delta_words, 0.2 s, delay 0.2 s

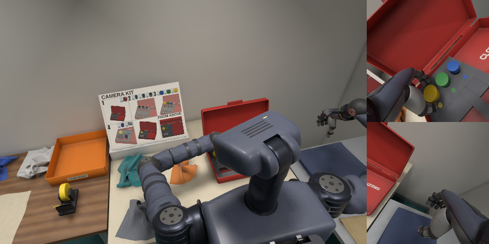R 588 753 793, 0 100 0, -3 0 100, 60, tips 15 10 124, 21 84 125, 4 84 125, -13 85 122, -27 86 109. L 113 923 834, 0 100 0, -5 0 -100, 53, tips 15 -13 125, 24 -81 126, 6 -80 126, -10 -40 62, -21 -39 58. Base. Camera 977, -4 64 76, 100 7 0

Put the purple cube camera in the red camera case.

R tipaway 0 open 1t500500500i500500500m500500500r500500500l500500500 L up 13 near 1 close 1t500500500i500500500m500500500r500500504l500500501 B500500500
